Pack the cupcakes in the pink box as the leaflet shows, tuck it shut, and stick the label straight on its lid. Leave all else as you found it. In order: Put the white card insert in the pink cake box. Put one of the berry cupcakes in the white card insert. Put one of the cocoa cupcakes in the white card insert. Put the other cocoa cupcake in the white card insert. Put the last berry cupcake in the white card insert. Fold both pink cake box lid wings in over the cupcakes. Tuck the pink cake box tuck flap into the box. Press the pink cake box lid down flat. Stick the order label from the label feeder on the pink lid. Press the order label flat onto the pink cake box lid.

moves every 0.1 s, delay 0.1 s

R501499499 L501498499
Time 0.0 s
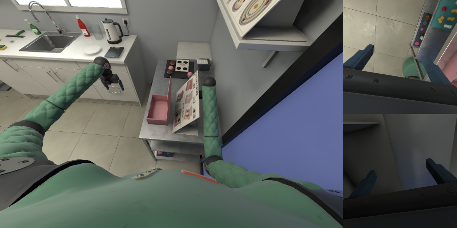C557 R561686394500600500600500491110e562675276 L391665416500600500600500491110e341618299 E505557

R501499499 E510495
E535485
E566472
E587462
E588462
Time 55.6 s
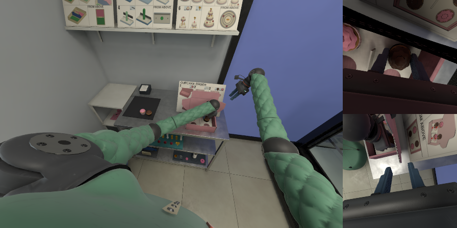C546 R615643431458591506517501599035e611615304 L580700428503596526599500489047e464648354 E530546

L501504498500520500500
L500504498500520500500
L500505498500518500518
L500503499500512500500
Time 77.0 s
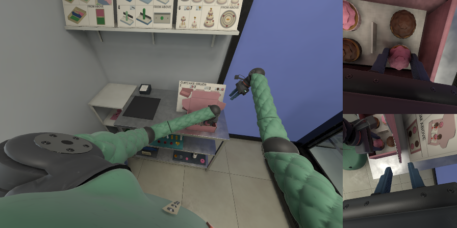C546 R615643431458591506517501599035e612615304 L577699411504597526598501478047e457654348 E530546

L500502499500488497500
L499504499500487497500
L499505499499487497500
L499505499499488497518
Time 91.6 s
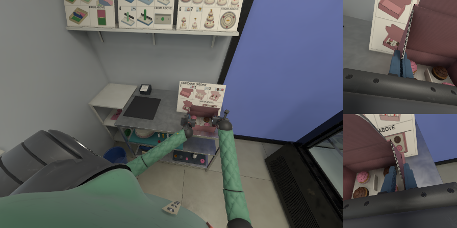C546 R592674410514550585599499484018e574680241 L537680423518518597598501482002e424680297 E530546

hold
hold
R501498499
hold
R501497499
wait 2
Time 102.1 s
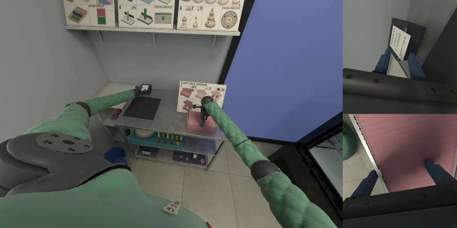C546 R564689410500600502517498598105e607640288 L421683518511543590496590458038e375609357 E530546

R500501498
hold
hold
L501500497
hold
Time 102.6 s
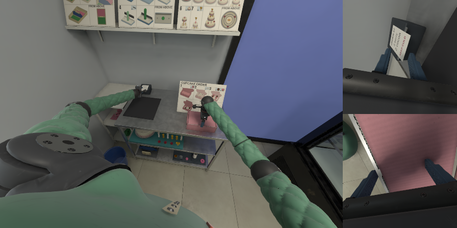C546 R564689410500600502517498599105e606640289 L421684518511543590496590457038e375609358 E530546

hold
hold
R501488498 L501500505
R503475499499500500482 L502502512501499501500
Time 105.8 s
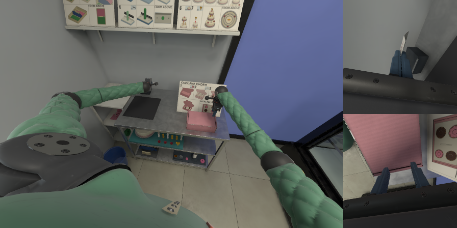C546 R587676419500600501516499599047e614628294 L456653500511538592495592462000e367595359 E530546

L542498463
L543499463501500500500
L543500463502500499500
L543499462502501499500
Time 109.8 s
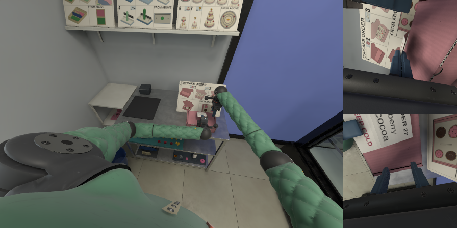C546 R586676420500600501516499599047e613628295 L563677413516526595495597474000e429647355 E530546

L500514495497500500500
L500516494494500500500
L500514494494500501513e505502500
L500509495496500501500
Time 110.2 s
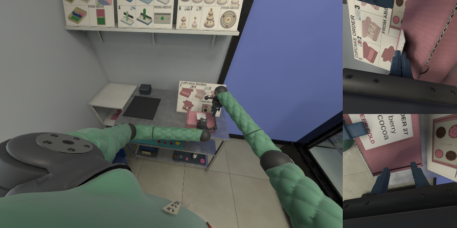C546 R586676420500600501516499599047e613628295 L563683411516531594495595469000e429648354 E530546

hold
hold
hold
hold
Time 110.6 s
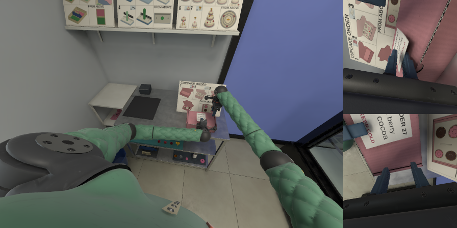C546 R586675420500600501516499599047e613628295 L563685411515534593495594467013e429648354 E530546

hold
L498494487
R498499499 L495488474500500500509
R489502500 L486483463
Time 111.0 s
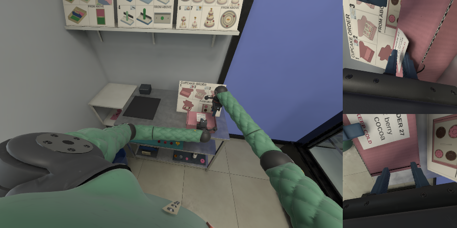C546 R586675420500600501516499599047e612628295 L561683406516534593495594467013e427649353 E530546

R479506501 L477478462500500500531e480498496
R467510503 L464476469e469492499
R460513504500501500500 L456476480500500500528e462487500
R460516505 L451476486e457484500
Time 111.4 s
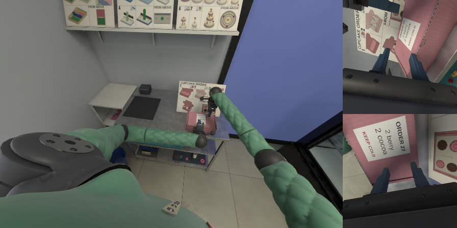C546 R576679422500600501516499599047e608629297 L550675394516534593495594466054e418648352 E530546

R468516504 L452475487501500500515e457482500
R483514501 L459479488e464483499
R494513498 L468483490e472485499
R501511498500500501500 L483490494500499501500
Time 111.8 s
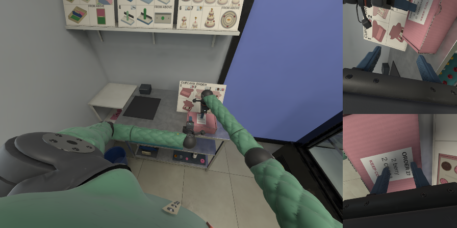C546 R566687423500600500517500599047e600632300 L531665389516534593495594467080e398639351 E530546

R501510498 L495496497
R501505499501500500500
R500503498502500499500
R500503499503500499500
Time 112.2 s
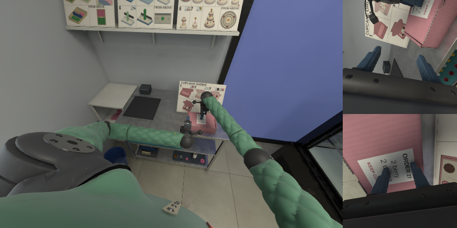C546 R565689424500600502517498598047e599633300 L529665389515534593494594466080e396639351 E530546

R500502499504500500500
R500497498502500500500
R500492497499500500500
R498488492498500500500
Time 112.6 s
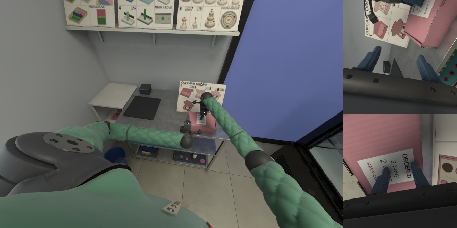C546 R565688423501600504517496598047e600633298 L529665389515534593494594466080e396639351 E530546

R498489485498500501500
R498496481498500501500
R498503482498500501500
R498508488498500500500
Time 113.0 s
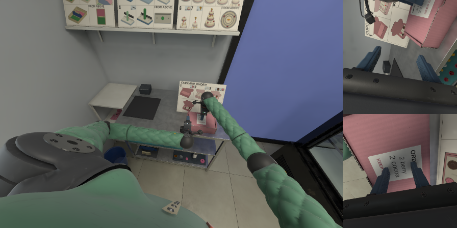C546 R564687417500600501517499598047e602636295 L529665389515534593494594466080e396639351 E530546

R500510495
R500507499501499500500
R500503499502500500500
R501503498503500499500
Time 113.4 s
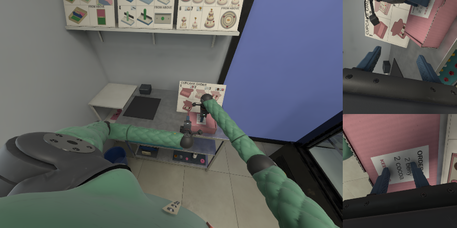C546 R564689417500600502517498599047e602637294 L529665389515534593494594466080e396639351 E530546

R500502498504500499500
R500502498503500500500
hold
hold
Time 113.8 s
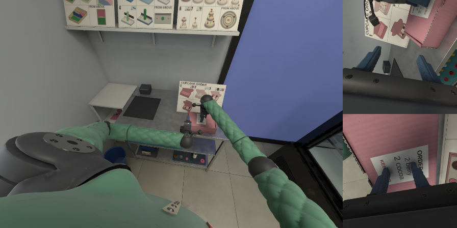C546 R564689417501600506517494598046e603638293 L529665389515534593494594466080e396639351 E530546

R501491499
R501477497501500500509
R505460492
R510452485501500500529
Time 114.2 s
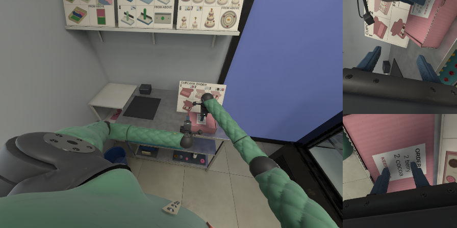C546 R565681415501600506517494598047e606637292 L529665389515534593494594466080e396638350 E530546

R517454475
R522459467500500500540
R526465463499500500540
R526468464499500500540
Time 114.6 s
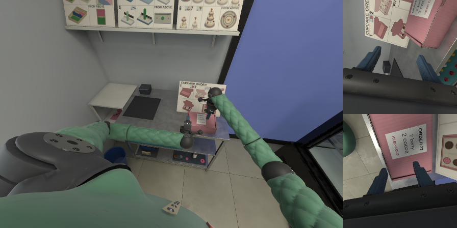C546 R573664404501600507517493598078e618636285 L529665389515534593494594466080e396639351 E530546

R523472468499500500532
R517478475e524490490
R510487485e517488496
Re506492501
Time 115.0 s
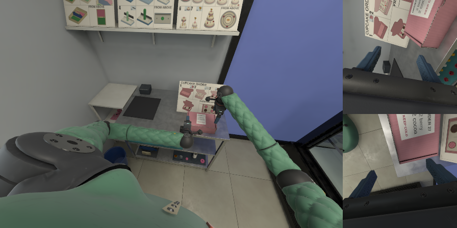C546 R580655394501600506517493598110e628634278 L529665389515534593494594466080e396638351 E530546

hold
hold
hold
hold
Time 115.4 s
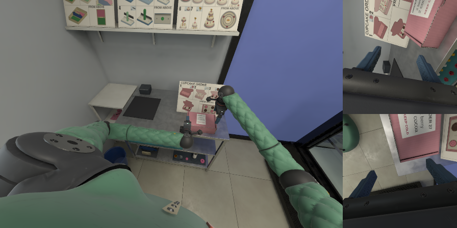C546 R580656393501600506517494598110e628634278 L529665389515534593494594466080e396638351 E530546

hold
hold
hold
hold
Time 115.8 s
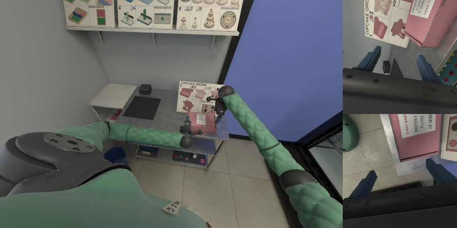C546 R580656393501600506517494598110e628634278 L529665389515534593494594466080e396639351 E530546

hold
hold
hold
hold
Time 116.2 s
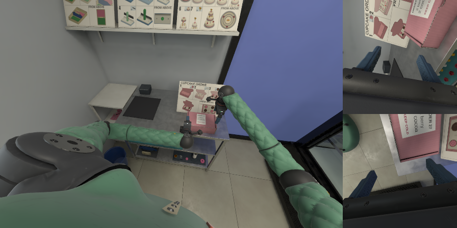C546 R580656393501600506517494598110e628634278 L529665389515534593494594466080e396638351 E530546

done
